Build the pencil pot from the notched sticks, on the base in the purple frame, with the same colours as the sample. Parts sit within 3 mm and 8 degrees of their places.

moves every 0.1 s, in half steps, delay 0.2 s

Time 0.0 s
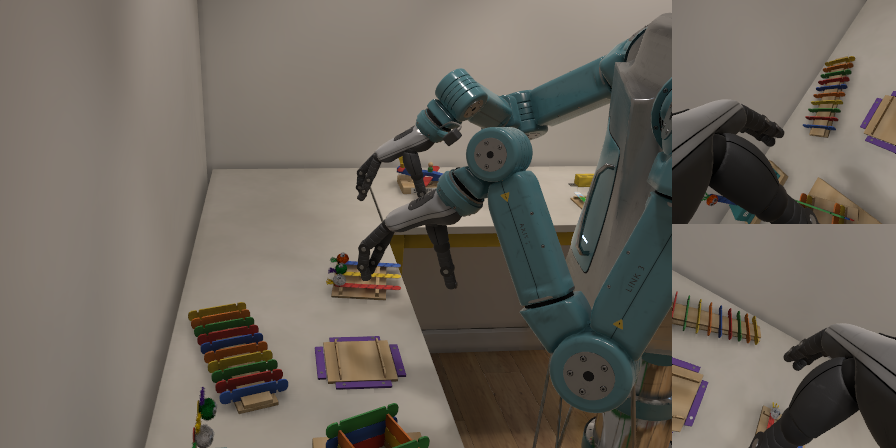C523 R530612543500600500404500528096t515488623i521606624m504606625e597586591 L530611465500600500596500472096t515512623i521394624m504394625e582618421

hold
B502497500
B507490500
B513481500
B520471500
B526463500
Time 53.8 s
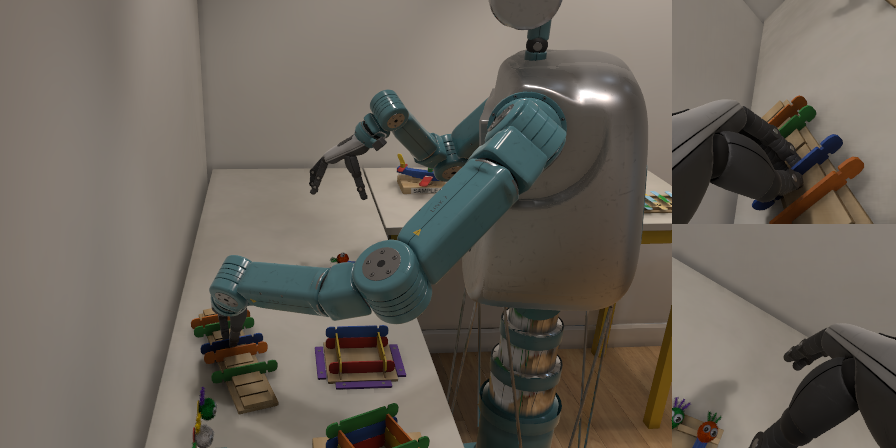C523 R505638616500600500404500528096t515488623i521606624m504606625e573628652 L456677523497600508537509408000t515460624i524446625m506446625e524613463

L500486500i499505498
L502470500m499505498
L520450497500502500500
L539438491500504500500
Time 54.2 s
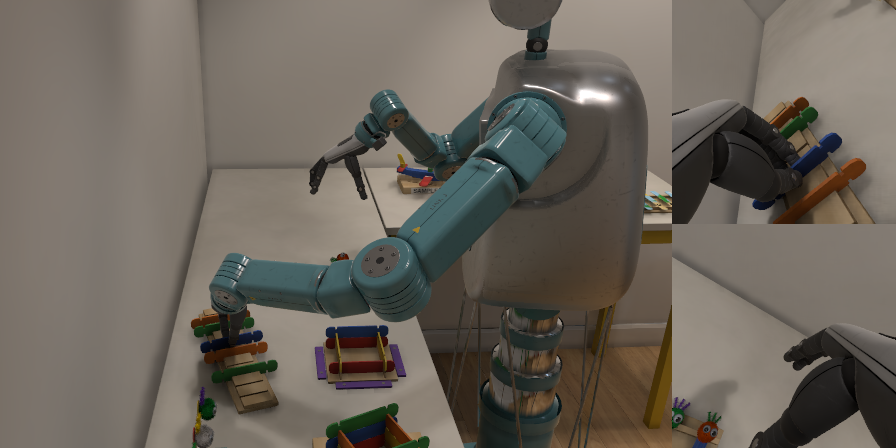C523 R505638616500600500404500528096t515488623i521606624m504606625e573628652 L456675523497600508537509408000t515459624i524446625m506446625e524611461

L568448482500508500500
L591468476500512498500
L603486472500516498500
L607494473500516498500
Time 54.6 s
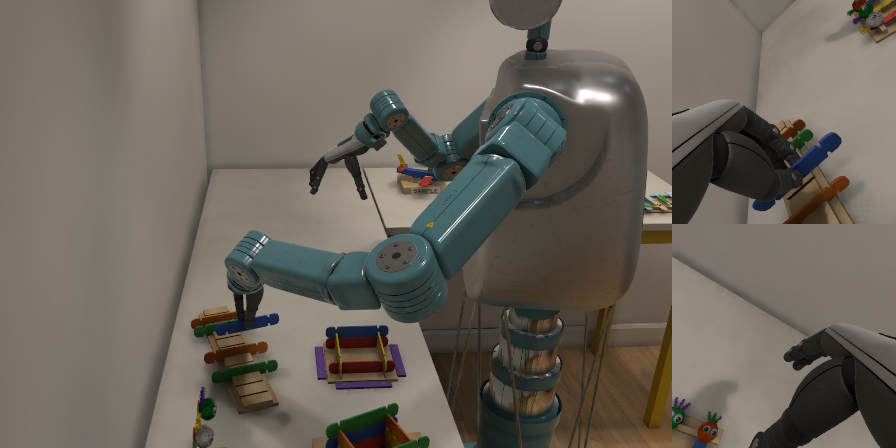C523 R505638616500600500404500528096t515488623i521606624m504606625e573628652 L469664520497600508532508406000t515460624i524446625m506446625e530604449

L607498473500518500500
L607500473500518500500
L605500472500516498500
L605502472500516498500
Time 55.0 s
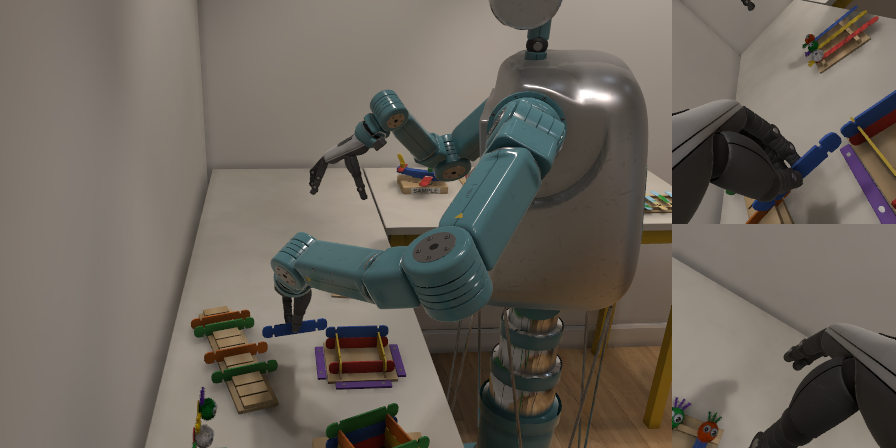C523 R505638616500600500404500528096t515488623i521606624m504606625e573628652 L492663514497600508520508402000t515460624i524446625m506446625e541594437

L599504475500514498500
L590510478500510498500
L562516483500506498500
L533520490
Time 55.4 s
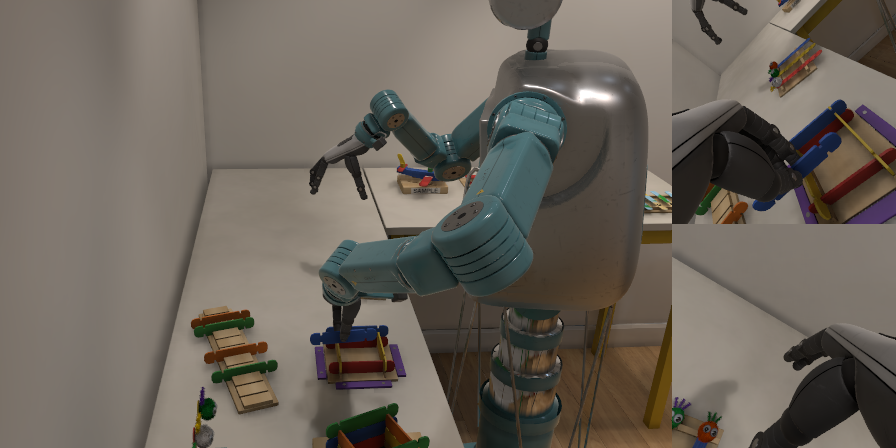C523 R505638616500600500404500528096t515488623i521606624m504606625e573628652 L510664509498600507512507401000t515460624i524446625m506446625e546584432

L511514496
L502506500
hold
hold
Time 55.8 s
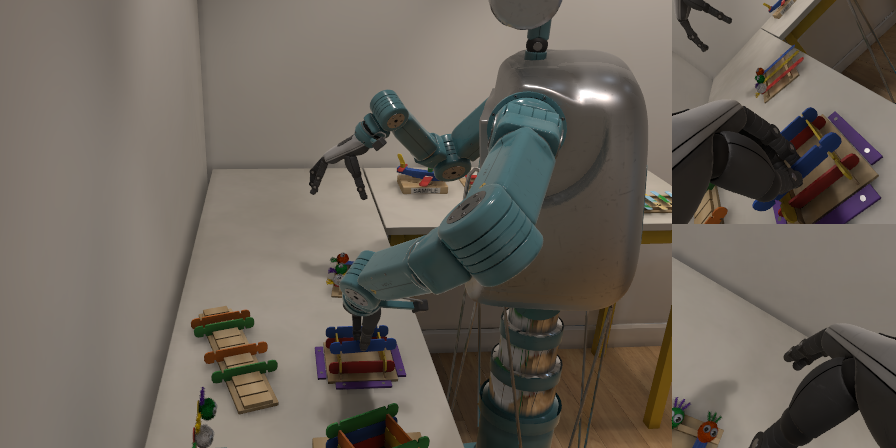C523 R505638616500600500404500528096t515488623i521606624m504606625e573628652 L517667507499600507510507401000t515460624i524446625m506446625e548580430

L498506500498504502500
L498512500495506507500
L500516500
L500518502
L500518500500502500500
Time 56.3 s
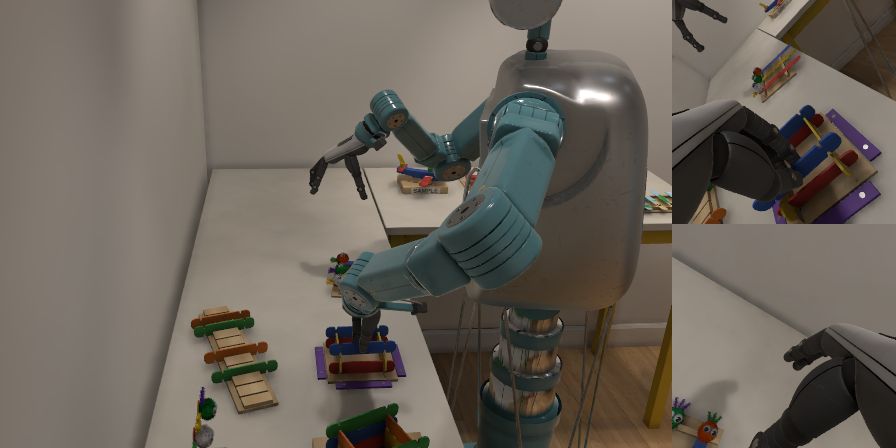C523 R505638616500600500404500528096t515488623i521606624m504606625e573628652 L516669507496600505507506400000t515460624i524446625m506446625e548582431

L500514500
L500508500t500491497i499504499
hold
hold
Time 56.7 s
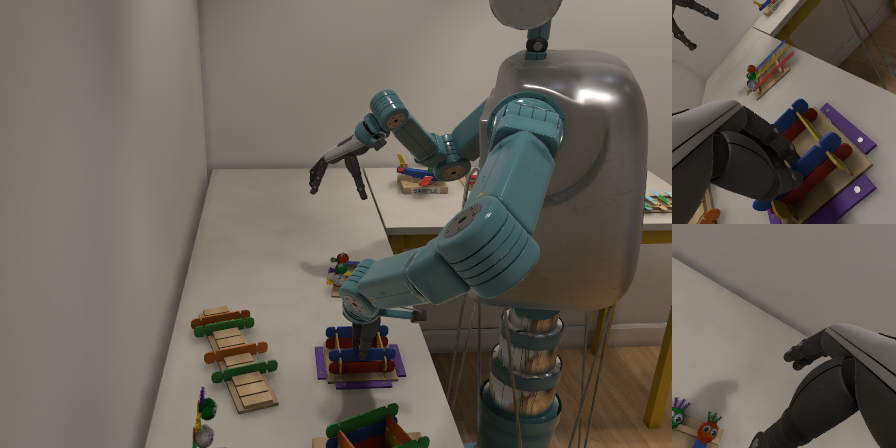C523 R505638616500600500404500528096t515488623i521606624m504606625e573628652 L517672508497600505506506400000t515460624i524446625m506446625e548584431

Lt500496499i499502500m500502499
Lt501500500i500500499m500501500
Lt500501500i500499500m500499500
Lt500501500i500498500m500498500
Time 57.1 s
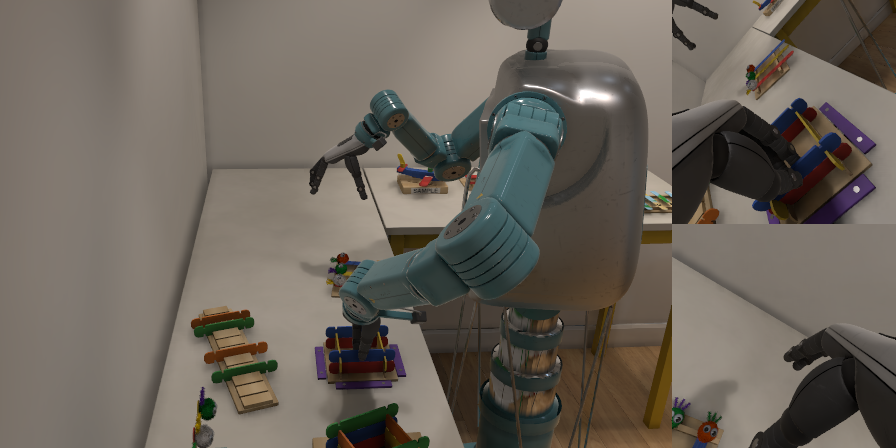C523 R505638616500600500404500528096t515488623i521606624m504606625e573628652 L517672508496600505506505400000t515460624i524445625m506446625e548584431

Lt500502500i500497500m500497500
Lt500502500m500497500
Lt500502500
Lt500502500
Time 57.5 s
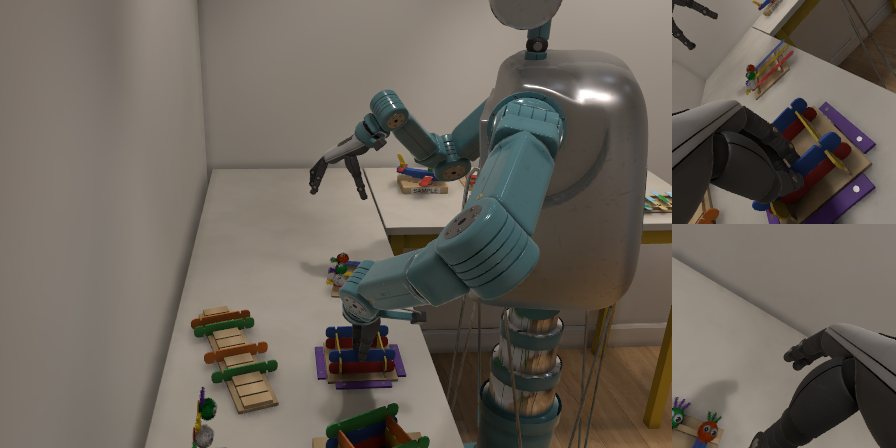C523 R505638616500600500404500528096t515488623i521606624m504606625e573628652 L517672508496600505506505400004t515462624i524443625m506443625e548584431

L500492500t500502500m500499500
L500478500
L480468503500498500500i500499500
L446468507500492500500
L415478513502488498500
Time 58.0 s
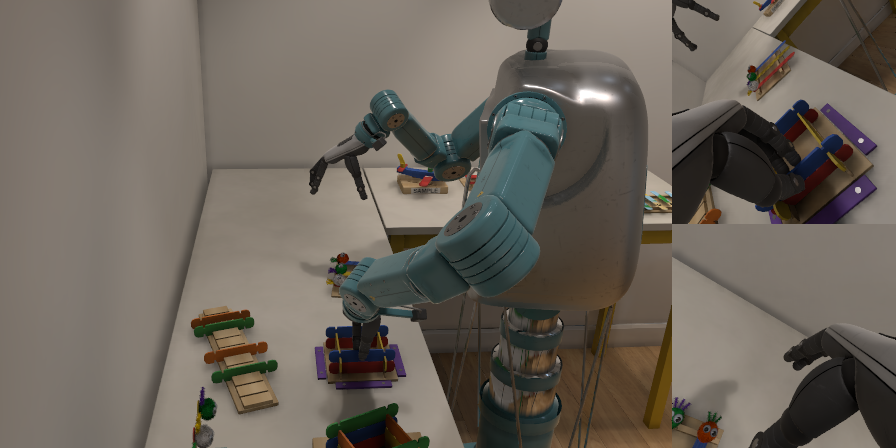C523 R505638616500600500404500528096t515488623i521606624m504606625e573628652 L516669508496600505506505400008t515465624i524442625m506441625e548582431

L397492516502484498500e472550523
L389500517502482500500
L387502518502480500500
L387504518502478500500
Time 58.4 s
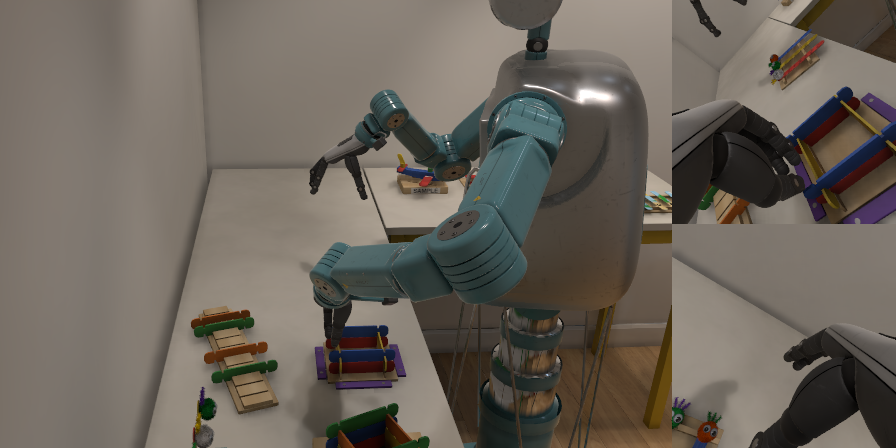C523 R505637615500600500404500528096t515488623i521606624m504606625e573628652 L498666510497600506516506401009t515465624i524441625m506441625e542591435

L387504516502478500500
L389508515502480500500
L395514516502484500500
L417520513500488502500
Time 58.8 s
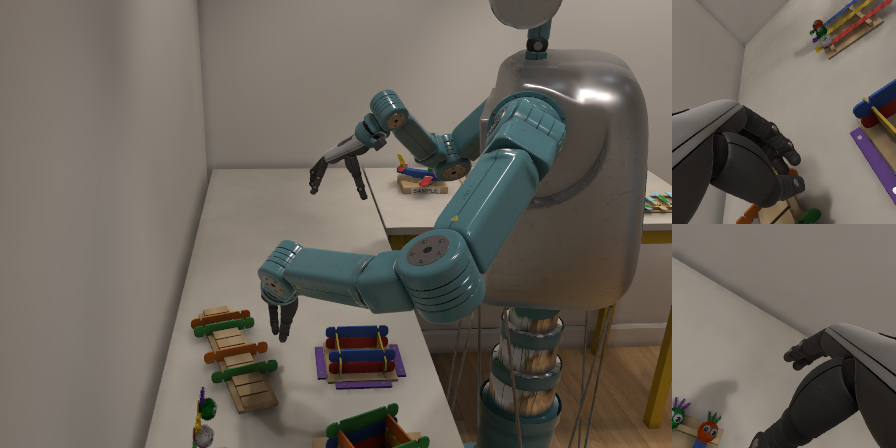C523 R505638616500600500404500528096t515488623i521606624m504606625e573628652 L477666514497600507529508405009t515465624i524441625m506441625e536600443

L448524507500494502500
L476520502
hold
hold
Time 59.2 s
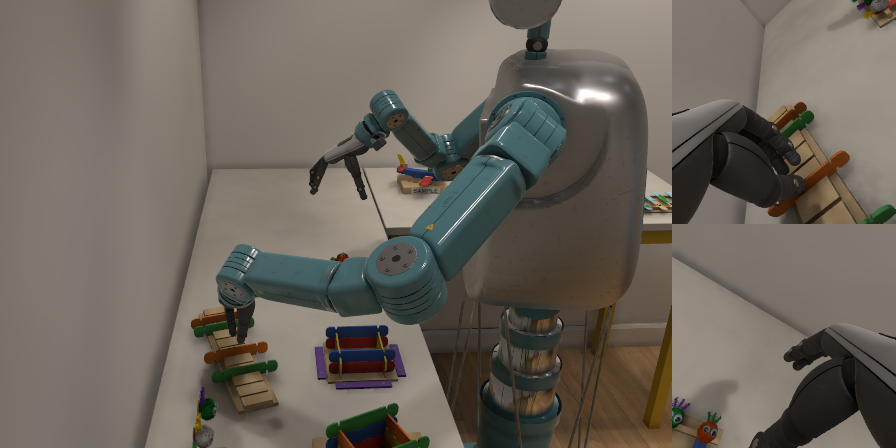C523 R505638616500600500404500528096t515488623i521606624m504606625e573628652 L460670516497600508537508407009t515465624i524441625m506441625e527608454

hold
hold
L500502500
L500504500
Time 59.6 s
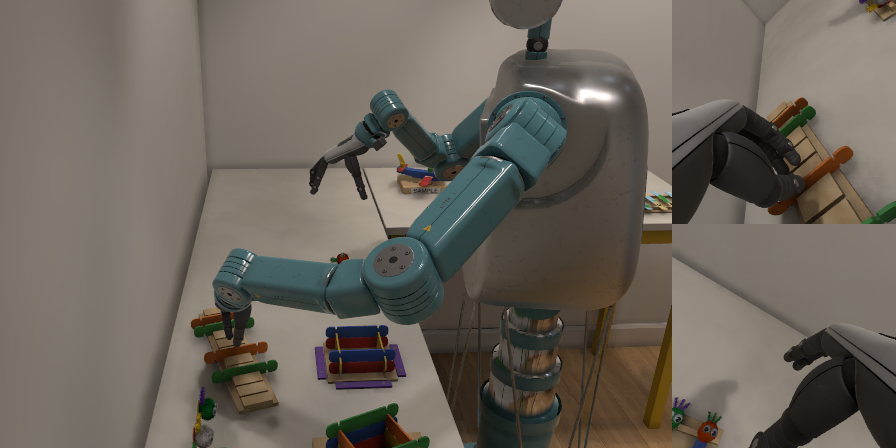C523 R505638616500600500404500528096t515488623i521606624m504606625e573628652 L459671516497600508537509407009t515465624i524441625m506441625e527609455

L500516500
L500526500
L500528500
L500524500t500497500i500502500m501503500
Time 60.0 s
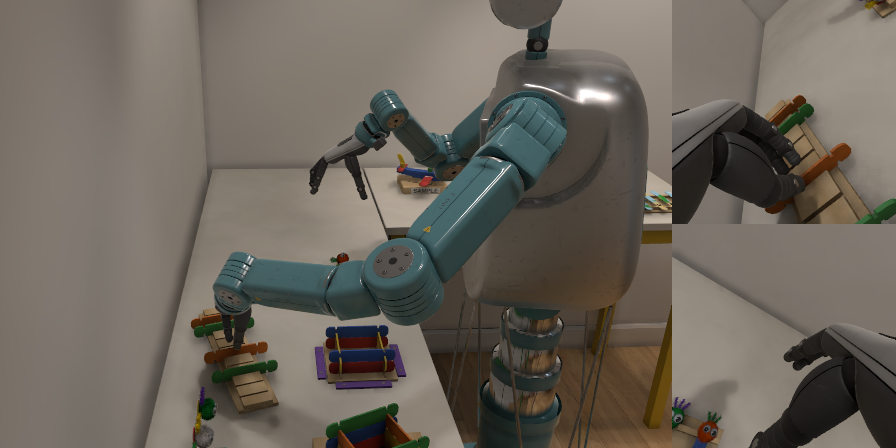C523 R505638616500600500404500528096t515488623i521606624m504606625e573628652 L459674516497600508537509407009t515465624i524441625m506441625e527610457

L500514500t500495500i500504500m501505500
Li500504500m500505500
Lt500495500i500505500m500505500
L500498500t501500500i500505500m500501500
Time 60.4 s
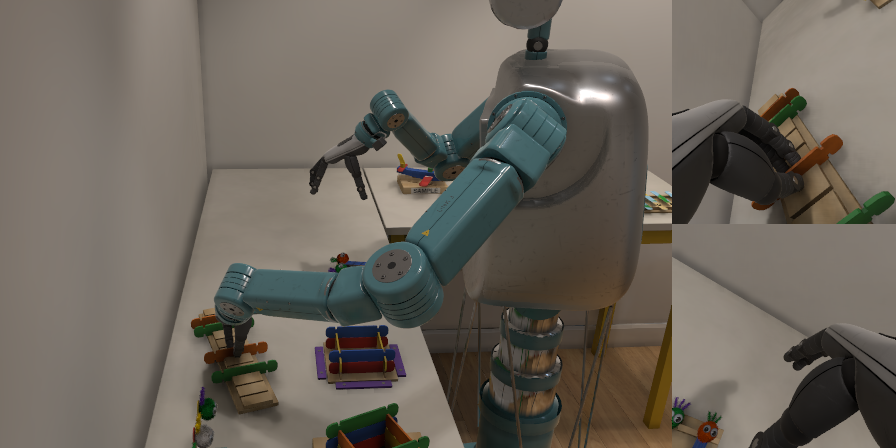C523 R505638616500600500404500528096t515488623i521606624m504606625e573628652 L459677516497600508537509408002t515461624i524444625m507445626e527612458

L500486500i500503500
L502472500t501494498i499501499m499503498
L512450500500510500500t501489497i499501499m499505498
L531434501500524500500t501486495i499503498m499506497
